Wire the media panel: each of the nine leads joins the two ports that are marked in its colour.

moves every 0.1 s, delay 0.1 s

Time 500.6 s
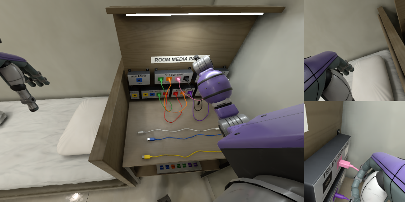C546 R585597380504591541600495502000t517539606i520551608m507544565r490542558e576585293 L419548302500600500545500411096t515512623i521394624m504394625r487393622e385538233 E473546

R498506478504504507500t500489500i499514500m500501507r500498507
R497508473505506509500t500489502i498513501m500500506r500498507
R496513474505509509500t500493501i498508500m500500505
R496517479503513507500t500498500m500499503r500500502
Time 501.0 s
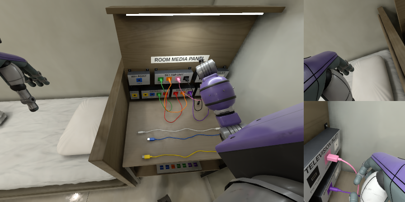C546 R583600371497588548600507494011t517528607i518565608m507544572r490540566e575592285 L419548302500600500545500411096t515512623i521394624m504394625r487393622e385538233 E473546

R496519484501515505500
R495520485500516505500
R496522488500511504500
R497525492500505502500e495508489
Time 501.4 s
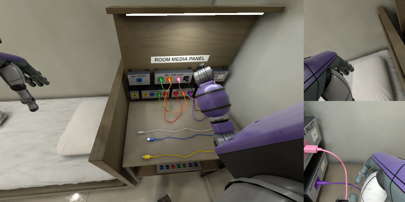C546 R582608365500587549596514474011t517528607i517566608m507544574r490540566e570597281 L419548302500600500545500411096t515512623i521394624m504394625r487393622e385538233 E473546

R498523495e500506489
R499519497
R499512498
hold
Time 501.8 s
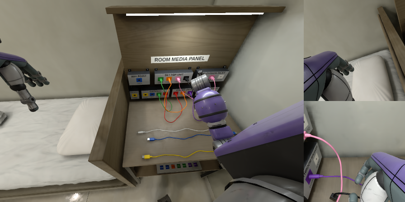C546 R581616363501587549595514474011t517528607i517566608m507544574r490540566e569598278 L419548302500600500545500411096t515512623i521394624m504394625r487393622e385538233 E473546

hold
hold
R501502502500497502500t500501500
R502505503500494505500t500504499i500496499r500500499
R504509504499489508500t500502500i500498500r500501500
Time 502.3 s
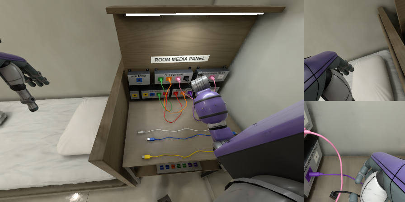C546 R581617363498587549596516476011t517529607i517566608m507544574r490540566e570599277 L419548302500600500545500411096t515512623i521394624m504394625r487393622e385538233 E473546

R504511504499487509500t501504498i501496498r500500499
R505510505500487509500t501509496i501492496m500500497r500500497
R504510505500488509500t500500499i500498500m499500500r500499500
R502512504500492506500t499497502i499503502m500500501r500500501
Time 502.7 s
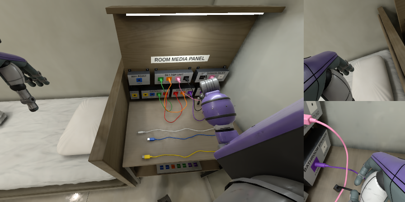C546 R582621365476586545596529494000t518536604i519559605m506544572r490540564e573599274 L419548302500600500545500411096t515512623i521394624m504394625r487393622e385538233 E473546

R500514503t499494503i499505503m500500502
R500510502
hold
R500501500
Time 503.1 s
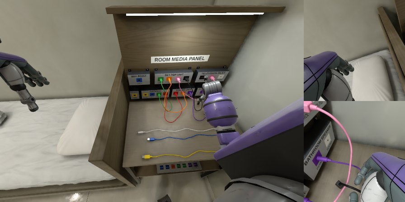C546 R582625366473585545595531497008t517530607i518564608m506544574r490540566e573599273 L419548302500600500545500411096t515512623i521394624m504394625r487393622e385538233 E473546

hold
Rt500503500i500497500
Rt500505500i500495500
R500501500
Ri501495500
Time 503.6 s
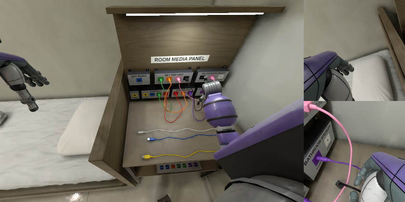C546 R582626366473585545595531497002t517534607i518560608m506544574r490540566e573599273 L419548302500600500545500411096t515512623i521394624m504394625r487393622e385538233 E473546

Ri500495500
Rt500501500i500495500
Rt500502500i500495500
Rt501503500i501495500
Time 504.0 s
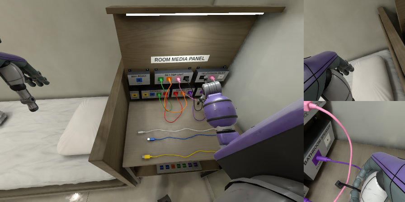C546 R582626366473585545595531497000t517536607i519554608m506543574r490540566e573599273 L419548302500600500545500411096t515512623i521394624m504394625r487393622e385538233 E473546

Rt500503500i501495499
Rt500504499i501494498
Rt500505499
Rt500501499i500499499
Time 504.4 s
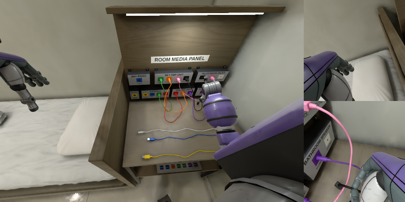C546 R582626366473585545595531497000t517537607i519552609m506543574r490540566e573599273 L419548302500600500545500411096t515512623i521394624m504394625r487393622e385538233 E473546

Rt501505497i501495496
Rt501509495i502491494m500500497r500500497
Rt502512493i503488492
Rm500500497r500500497
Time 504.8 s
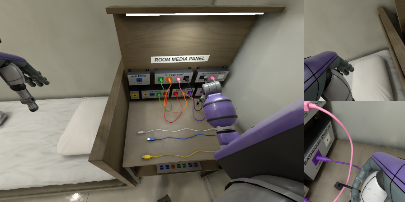C546 R582626366473585545595531497000t518538606i519551608m507544572r490540564e573599273 L419548302500600500545500411096t515512623i521394624m504394625r487393622e385538233 E473546

Rm500500497r500500497
Rm500500497
R500498500m500500497r500500497
R500493502500500498500m500500497r500501497
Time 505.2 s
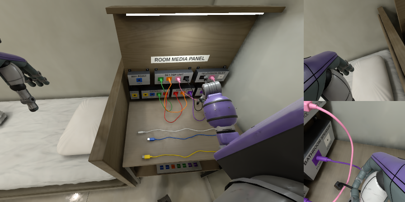C546 R582626366473585545595531497000t518538606i519551608m507544569r490540561e573599273 L419548302500600500545500411096t515512623i521394624m504394625r487393622e385538233 E473546

R500486503501500497500m500500497
R500476505501500495500m500500497r500501497e505493509
R500470506501500494500m500500497r500501498e507491512
R500466504501500493500m500501498
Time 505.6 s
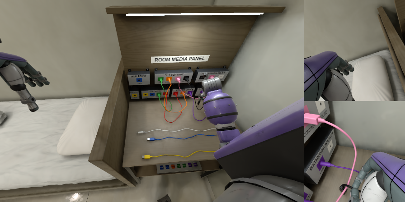C546 R583617368479586546597525497000t518538606i519551608m507544565r490542557e575597276 L419548302500600500545500411096t515512623i521394624m504394625r487393622e385538233 E473546

R499466501501500494500m500501498r500501499
R499467499501500495500
R500468499501501495500r500501499
R500474499500500495500
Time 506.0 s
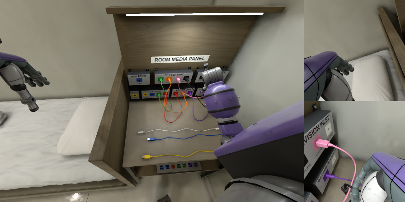C546 R583605368485587547598518497000t518538606i519551608m507545563r490543556e576595280 L419548302500600500545500411096t515512623i521394624m504394625r487393622e385538233 E473546

R500482500500500497500
R500490500
hold
hold
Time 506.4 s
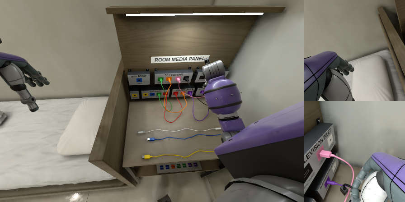C546 R583598368489587547599514497000t518538606i519551608m507545563r490543556e577592283 L419548302500600500545500411096t515512623i521394624m504394625r487393622e385538233 E473546

hold
hold
hold
R499501495500503500500
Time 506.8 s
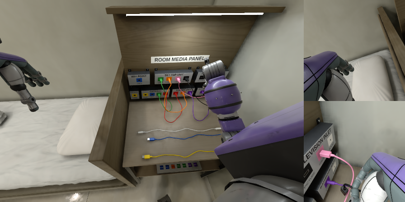C546 R583599368489587547599514497000t518538606i519551608m507545563r490543556e577592283 L419548302500600500545500411096t515512623i521394624m504394625r487393622e385538233 E473546

R497501490500508500500
R495502485501512501500
R494502482501514502500e464517498
R493504480500515502500e442522499
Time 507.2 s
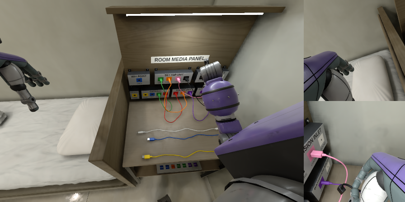C546 R581599362495587550597516483000t518538606i519551608m507545563r490543555e570596282 L419548302500600500545500411096t515512623i521394624m504394625r487393622e385538233 E473546

R492506480500516502500e438518499
R492511482500517502500e449511497
R492516485501517502500e459508495
R492518487501516502500e470505494
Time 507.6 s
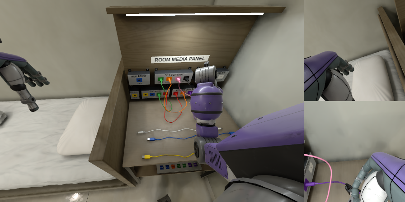C546 R579603355503586550590520462000t518538606i519551608m507545563r490543555e549602280 L419548302500600500545500411096t515512623i521394624m504394625r487393622e385538233 E473546

R491519488501517502500e477504493
R491518488501517502500
R491519488501516502500
R494521490501512502500
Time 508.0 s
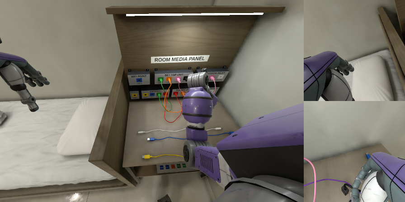C546 R576610351511586550580523444000t518538606i519551608m507545563r490543555e542603278 L419548302500600500545500411096t515512623i521394624m504394625r487393622e385538233 E473546

R496523493500508501500
R497521496500505501500
R498517497
R499509499500501500500
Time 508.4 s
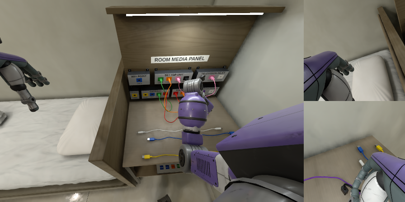C546 R574619348515586550573525436000t518538606i519551608m507545563r490543555e537604275 L419548302500600500545500411096t515512623i521394624m504394625r487393622e385538233 E473546

hold
hold
R500500500
R500501500
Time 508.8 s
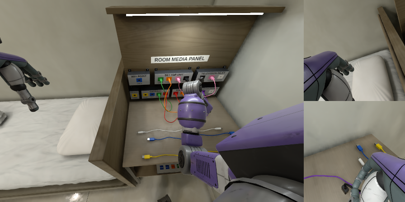C546 R574620348515586549573524436000t518538606i519551608m507545563r490543555e537605274 L419548302500600500545500411096t515512623i521394624m504394625r487393622e385538233 E473546

R496505499
R493510496
R494514491499500499500
R497515486499500498500
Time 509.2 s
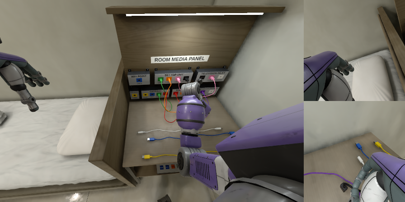C546 R572624346516586549573524435000t518538606i519551608m507545563r490543555e536606271 L419548302500600500545500411096t515512623i521394624m504394625r487393622e385538233 E473546

R500515482498500498500e503507480
R502515480498500498500e510507479
R503516481498500497500e510506479
R504516482498500496500e507504479
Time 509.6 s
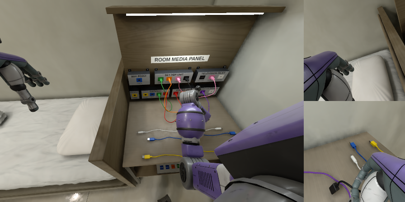C546 R573630339519586547573520435000t518538606i519551608m507545563r490543555e538608262 L419548302500600500545500411096t515512623i521394624m504394625r487393622e385538233 E473546

R504517482498500496500e509504480
R504517483498500496500e509503481
R504519484497501495500e507502483
R503519487497500495500e508501487
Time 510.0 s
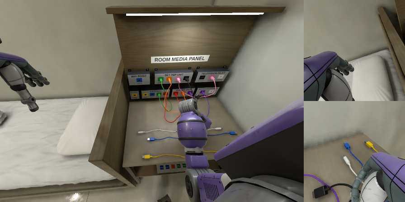C546 R574636332523586545574514434000t518538606i519551608m507545563r490543555e541609256 L419548302500600500545500411096t515512623i521394624m504394625r487393622e385538233 E473546

R503517490498500496500e511501490
R503513492498500497500e511501493
R502507495e507500496
hold
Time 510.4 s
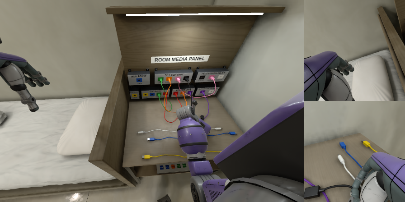C546 R576642328528586542575507434000t518538606i519551608m507545563r490543555e544610251 L419548302500600500545500411096t515512623i521394624m504394625r487393622e385538233 E473546

R500500500500500500500
hold
hold
R502500499500498500500
R505500498499496499500
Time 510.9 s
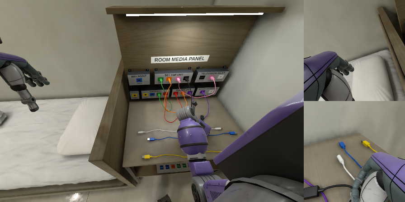C546 R576643328528586542575507434000t518538606i519551608m507545563r490543555e545610251 L419548302500600500545500411096t515512623i521394624m504394625r487393622e385538233 E473546

R507501496499494499500
R507501496499494499500
R507500496500494499500
R506500496500494499500
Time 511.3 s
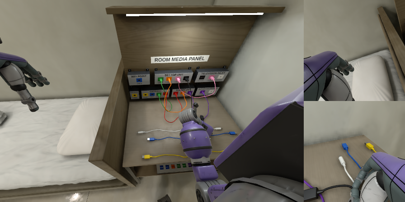C546 R578643327526587543580505440000t518538606i519551608m507545563r490543555e548610248 L419548302500600500545500411096t515512623i521394624m504394625r487393622e385538233 E473546

R506501495499493499500
R506501495499493499500
R506501495500494499500
R504501496500495500500
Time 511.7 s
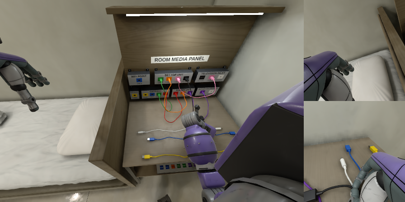C546 R581643325523587544585504448000t518538606i519551608m507545563r490543555e551609243 L419548302500600500545500411096t515512623i521394624m504394625r487393622e385538233 E473546

R502501498
R501500499
hold
hold
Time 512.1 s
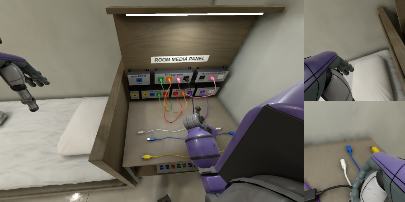C546 R582643324522587545587504451000t518538606i519551608m507545563r490543555e553609240 L419548302500600500545500411096t515512623i521394624m504394625r487393622e385538233 E473546

Rt501511494
Rt501506496i501496495m500500502r500499502
Rt500495499i499508499m500499507r500497506
Rt499488501i498516500r500499507
Rt499485503i498517501m499499509r500500507
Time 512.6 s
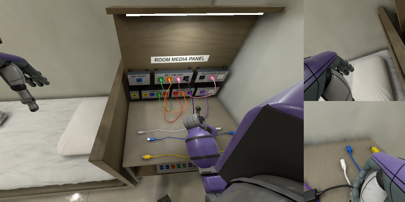C546 R582643324522587545587504451000t518538605i519553607m507544565r490542558e553609240 L419548302500600500545500411096t515512623i521394624m504394625r487393622e385538233 E473546

Rr500499506
Rt500496500i500504500
Rt500500499
hold
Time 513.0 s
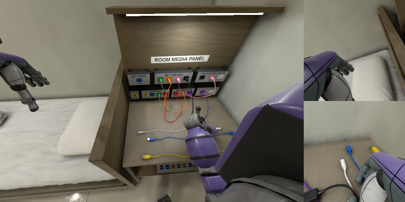C546 R582643324522587545587504451017t517525607i517569608m506543574r490540566e553609240 L419548302500600500545500411096t515512623i521394624m504394625r487393622e385538233 E473546

hold
R500499500
R501494500
R501489501500499500500
R500490504500494499500
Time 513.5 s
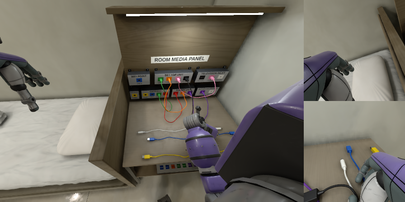C546 R582642324522587545587504451016t517525607i517569608m506543574r490540566e553609240 L419548302500600500545500411096t515512623i521394624m504394625r487393622e385538233 E473546

R500496507499488498500e516498496
R501499510499484497500e527495495
R502500511499483498500e535492496
R501500511500483498500e536490497
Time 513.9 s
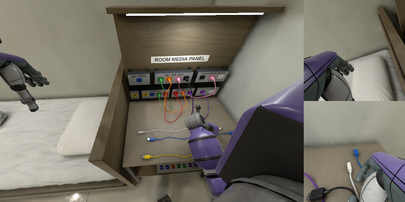C546 R582640327517587547594501466016t517525607i517569608m506543574r490540566e563607239 L419548302500600500545500411096t515512623i521394624m504394625r487393622e385538233 E473546

R501501510499483498500e532490496
R501500510499482498500
R501500511499483498500
R501500510500485498500
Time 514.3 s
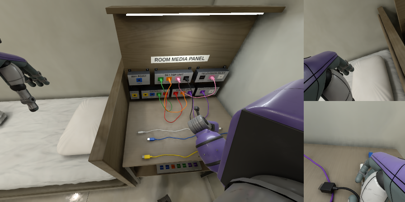C546 R582640331508587549599498487016t517525607i517569608m506543574r490540566e572604238 L419548302500600500545500411096t515512623i521394624m504394625r487393622e385538233 E473546

R501500509500487498500
R501500506500489499500
R501500505500492499500
hold
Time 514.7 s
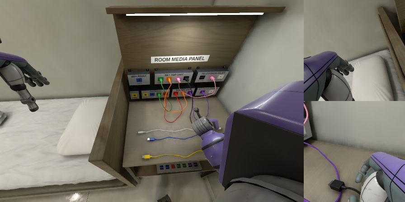C546 R582640335501587550600495508016t517525607i517569608m506543574r490540566e579601237 L419548302500600500545500411096t515512623i521394624m504394625r487393622e385538233 E473546

R500500501500498500500
hold
R500499500500500500500
hold
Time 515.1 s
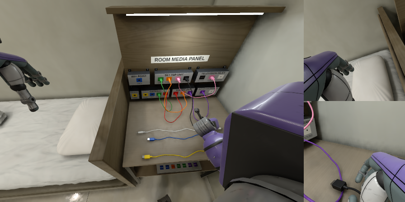C546 R582640335499587549599495510016t517525607i517569608m506543574r490540566e579601236 L419548302500600500545500411096t515512623i521394624m504394625r487393622e385538233 E473546

R500500500
R500500501499501500500t500501500
R501500503497505500500t500503499i500497499m500500499r500500499
R501500505494509500500t500501500i500499500m500500501e493506520
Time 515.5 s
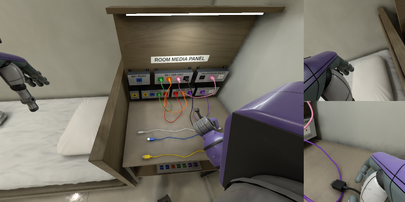C546 R582640335500587549599495509016t517526607i517569608m506543574r490540566e579601237 L419548302500600500545500411096t515512623i521394624m504394625r487393622e385538233 E473546

R501501506492511500500t500503499i500497499m500500499
R501500506492511500500t500499500i500500501m500500501
R501500506492511500500
R501501506493511500500i500501500
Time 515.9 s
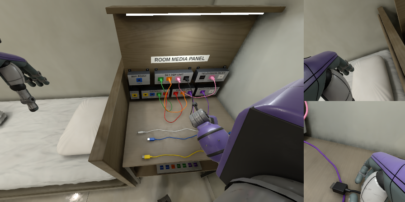C546 R583640338507592538600495493014t517527606i517567608m506543574r490540566e574604249 L419548302500600500545500411096t515512623i521394624m504394625r487393622e385538233 E473546

R501505507495507500500
R501509508
R501510506
R500508502
